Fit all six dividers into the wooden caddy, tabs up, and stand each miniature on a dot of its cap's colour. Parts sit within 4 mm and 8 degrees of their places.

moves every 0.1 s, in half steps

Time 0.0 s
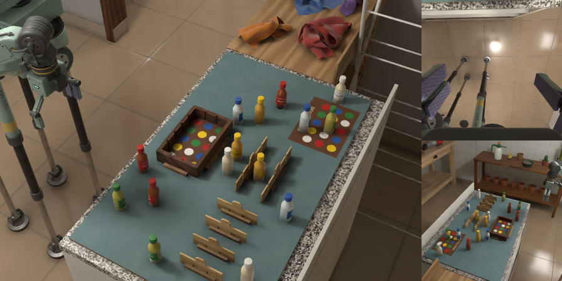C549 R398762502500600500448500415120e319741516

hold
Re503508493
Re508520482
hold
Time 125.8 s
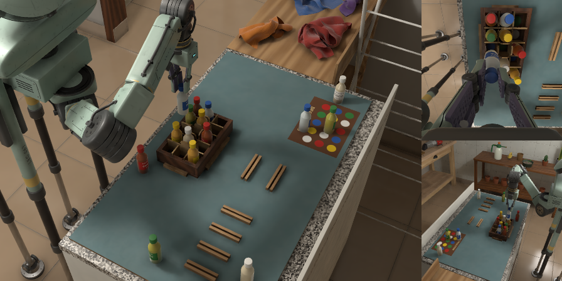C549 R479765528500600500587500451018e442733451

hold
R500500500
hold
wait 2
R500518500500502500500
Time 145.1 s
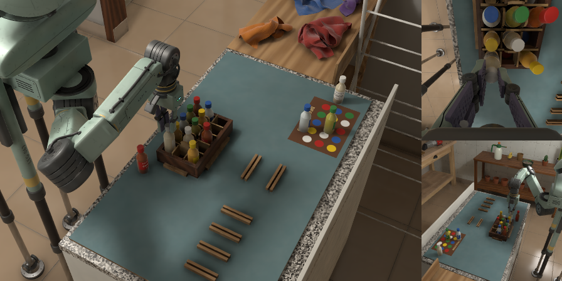C549 R469786511500600500587500451018e418742438

R500534500e500512496
R500524500
R500514500
R500506500
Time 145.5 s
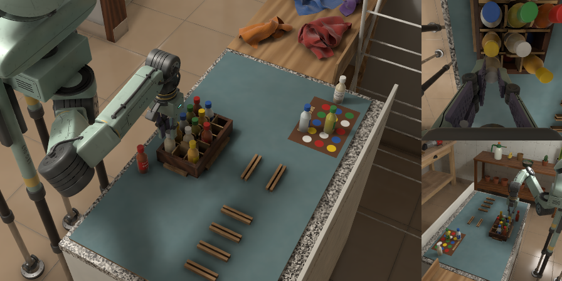C549 R469793511500600500587500451018e418744437

hold
hold
R500500500500500500510
R500500500500500500509
hold
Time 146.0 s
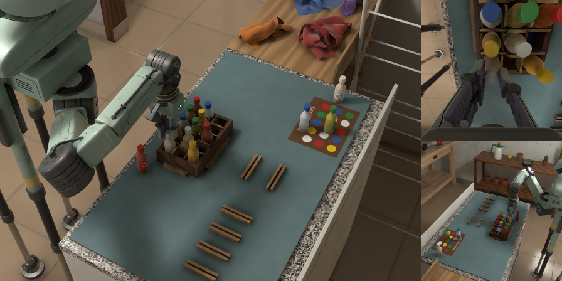C549 R469793511500600500587500450024e418745437

hold
R500492500
R500476500
R500464500
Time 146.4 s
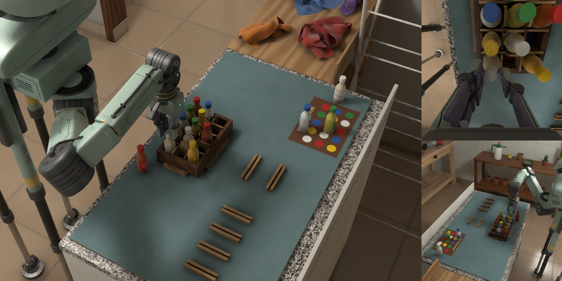C549 R469792511500600500587500450027e418744437

R500462500
R500470500
R500484500
hold
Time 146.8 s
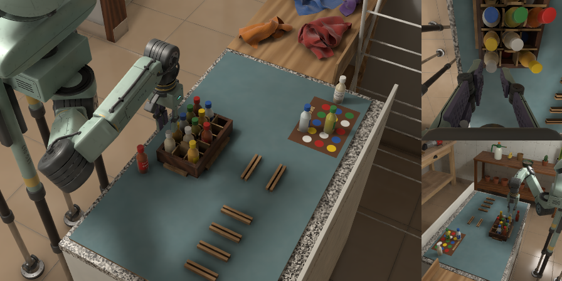C549 R469785511500600500587500450027e418742438

hold
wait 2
B500502500
B500506500
B502511500
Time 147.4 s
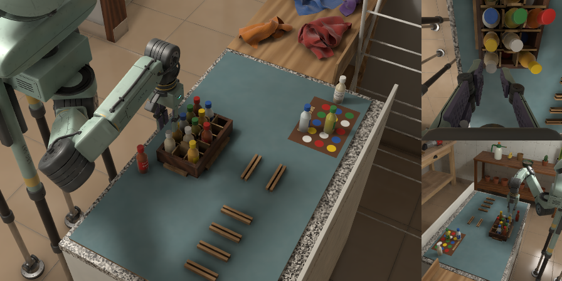C549 R469785512500600500587500450027e419742439

B503517500
B504523499
B505528499
B505532499
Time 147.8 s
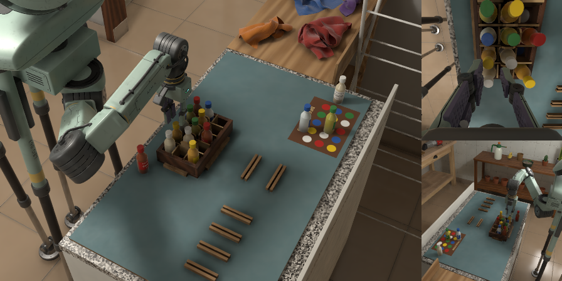C549 R475785519500600500587500450027e424742446

B506536499
B506539499
B507542499
B507542499
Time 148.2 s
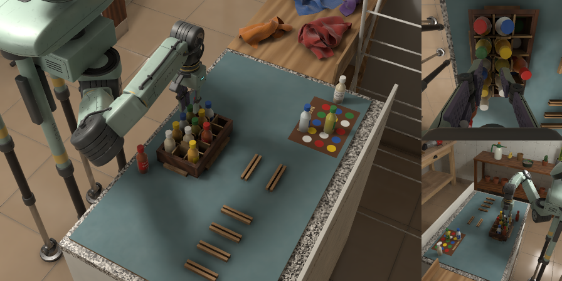C549 R486785531500600500587500450027e435742459

B507543499
B507542499
B507541499
B507538499
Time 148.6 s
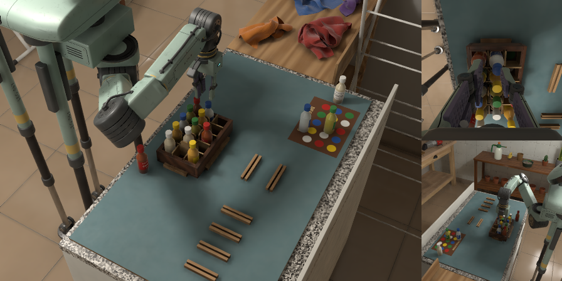C549 R497785545500600500586500450027e446742473

B506535499
B505531500
B504527500
B504522500
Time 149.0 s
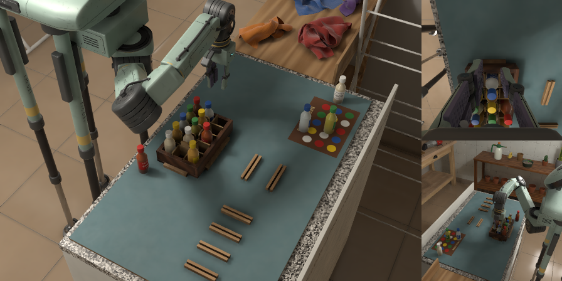C549 R506785556500600500586500450027e455742483

B503516499
B502510499
B500504500
hold
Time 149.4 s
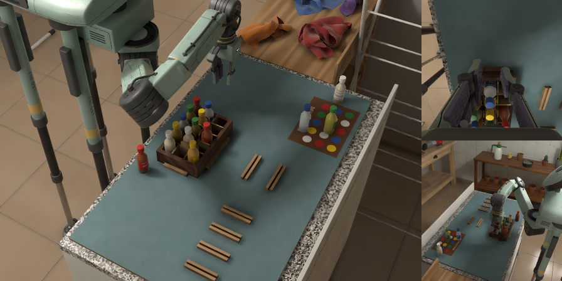C549 R509785559500600500586500450027e458742487

hold
hold
hold
R486488487500500500509
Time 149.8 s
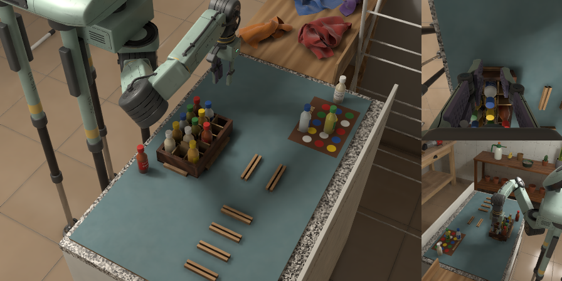C549 R509785559500600500586500450027e457742487

R471478470
R449482446e423528482
R430494429e377528487
R421498420e348524500
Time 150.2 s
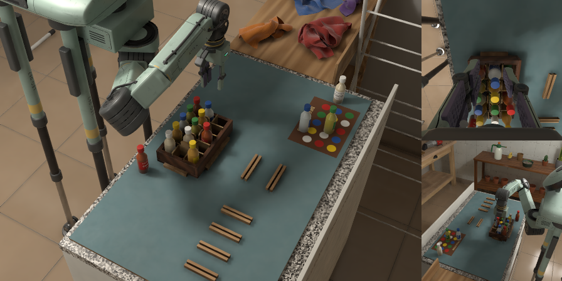C549 R499782549500600501586500450036e441747484

R418500417e329516522
R419500420e331510543
R420500418e332506563
R421500420e347504578
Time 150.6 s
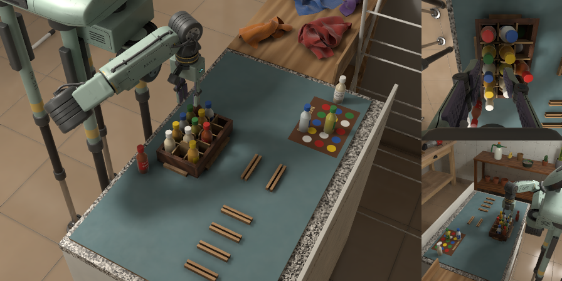C549 R484782534501600501586500450036e405751493

R421500420e364504588
R422500419e381502595
R420500418497498501500e398496602
R420500418e421512583
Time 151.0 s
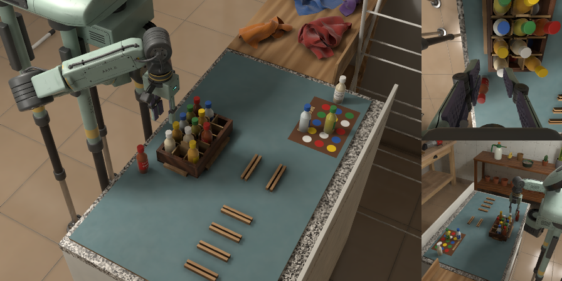C549 R464782515501600501587500450036e379752513

R425504422e452548540
R439520435e478586499
R454536450e488586493
R475538472e494556498
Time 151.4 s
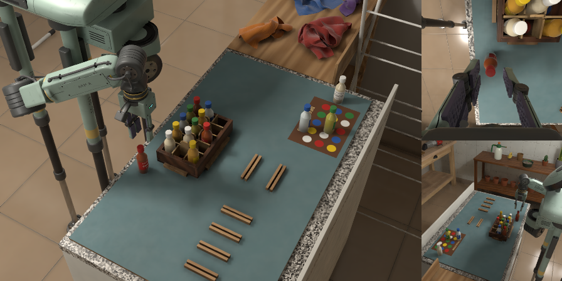C549 R450786501501600500587499450036e372767518

R492528488
R500514496499500502500
R501504498
hold
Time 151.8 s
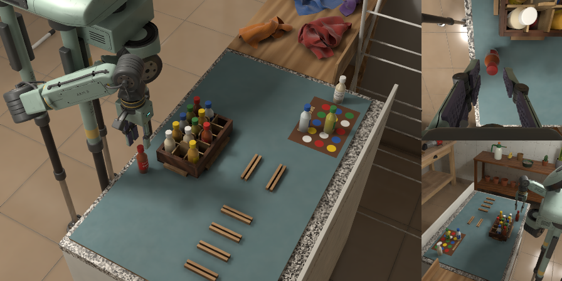C549 R449789500500600500587500450036e371770518

hold
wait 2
R501502498
hold
R501500498
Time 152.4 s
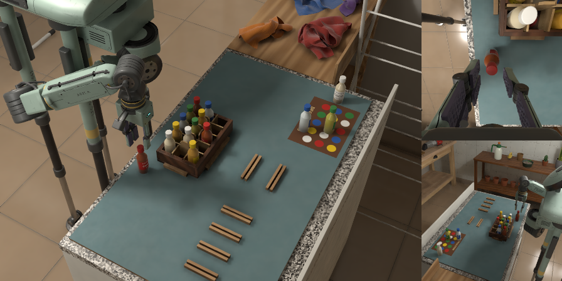C549 R449790500500600500587500450036e371770518

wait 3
R502500501 B500500498
R506500501500498500500 B500501496
R508500501500496500500 B500503493
R511500500500496500500 B500505489
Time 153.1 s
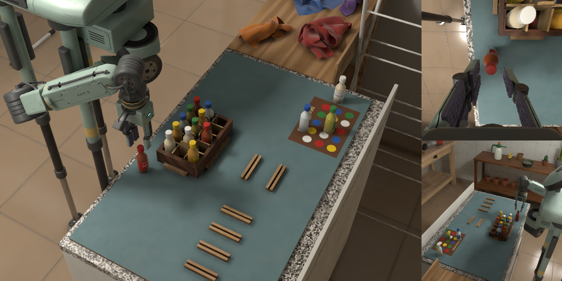C549 R450790499500600500587500451036e371770517

R513500501500494500500 B500506486
R514500502500494500500 B500507484
R519500502500492500500 B500507482
R521500502500492500500 B500508480
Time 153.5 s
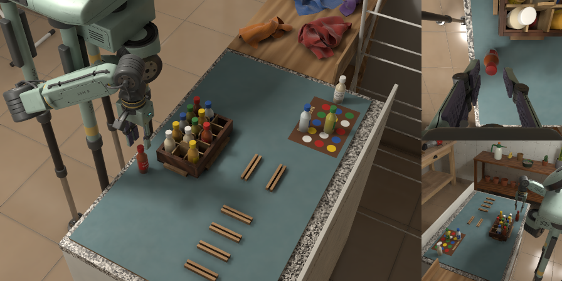C549 R449790500500600500587500450036e371769518

R521500502500492500500 B500509478
R523500503500490500500 B500509477
R523500503500490500500 B500509477
R523502501500490500500 B500510477
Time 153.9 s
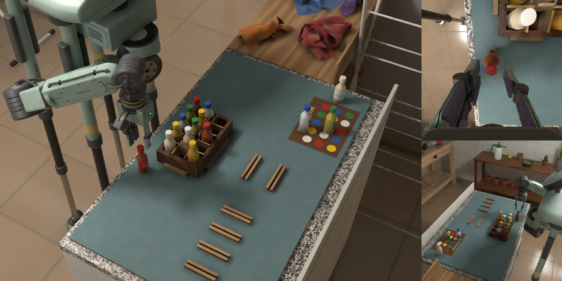C549 R450789500500600500587500451036e371768518

R522500501500492500500 B501510478
R521500502500492500500 B501509479
R521500502500492500500e507490488 B500508479
R519500502500492500500 B500507481
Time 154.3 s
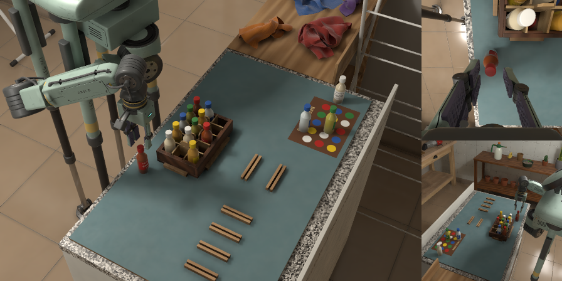C549 R450790500500600500587500451036e371767519

R514498502500494500500 B500507483
R513500499501494498500 B500506486
R511500500 B500505489
R508500501500496500500 B500503492
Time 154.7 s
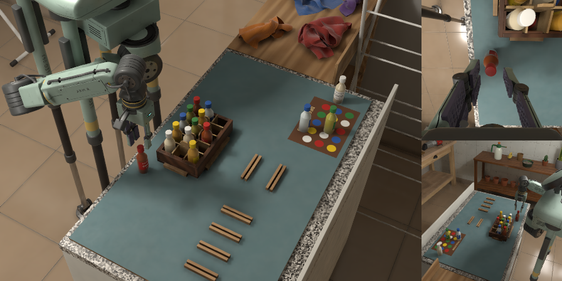C549 R450789500500600500587500451036e370766520

B500502494
hold
R500500500
hold
hold
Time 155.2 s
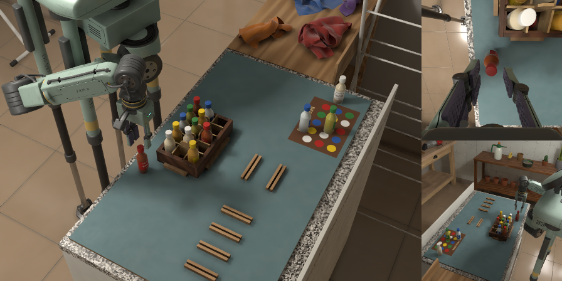C549 R450790500500600500587500451036e370766520

R497516497e492494514
R495532496e484490526
R496532498e484486528
R498522499498500499464e491484522
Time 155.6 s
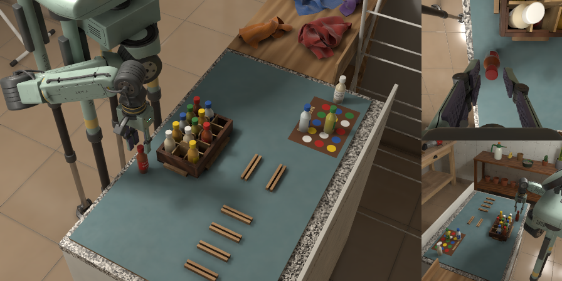C549 R449794499500600501587501451036e368764524

R500512500e496484515
R500506500e496482514
Re499488508
hold
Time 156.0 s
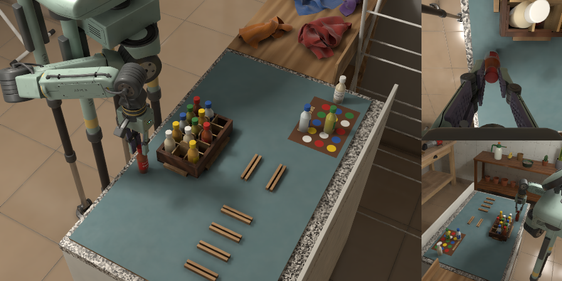C549 R449796499500600500587500451021e367761527

hold
hold
hold
hold
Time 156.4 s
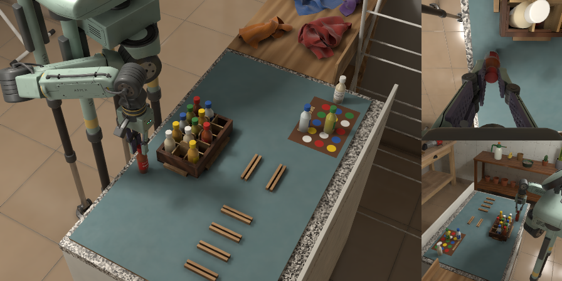C549 R449796499500600500587500451018e367761527

R500480500e502468512
R500454500e504434526
R504426502e510404537
R510408502e521410527
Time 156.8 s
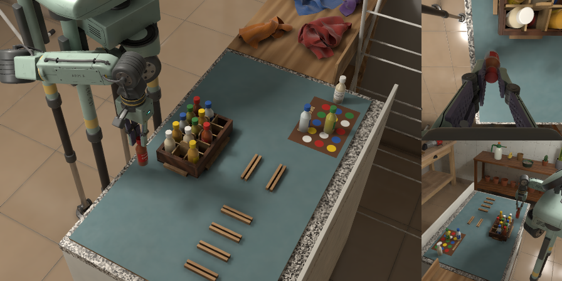C549 R450785500500600499587500451018e368749532

R522396505e531440489
R535396509e541468455
R554412512e556484426
R571434517502500501500e569490410
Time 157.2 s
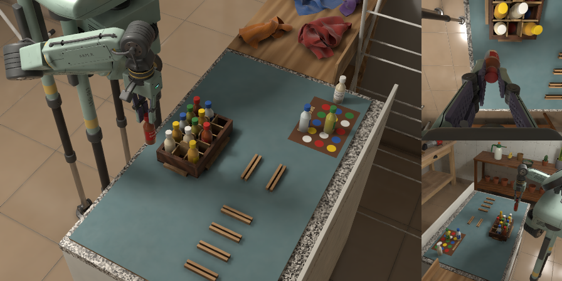C549 R457766501500600499587500451018e376740525

R587464520e579494408
R593490522e581494417
R573508518e561504439
R549514512e538506462
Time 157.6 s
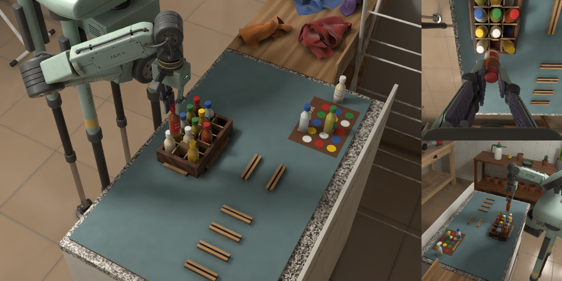C549 R474762505499600500587501451018e392738508

R524516506
R510512502
R502506501
R500502500
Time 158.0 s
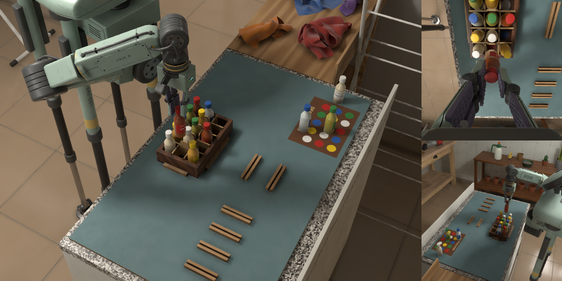C549 R477765506500600500587500451018e394739505

hold
hold
R500518500
R499538497
R499556497e487528494
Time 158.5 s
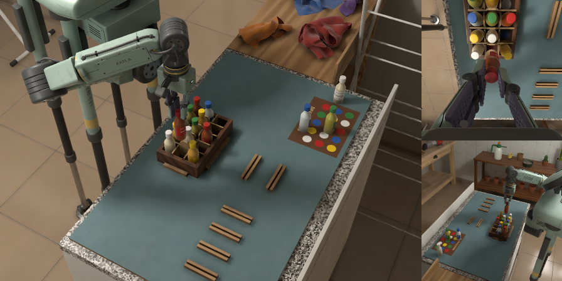C549 R477769506500600500587500451018e394741505

R500562500e486528496
R499562502e486528496
R500558500e487530494
R500554500e492528494
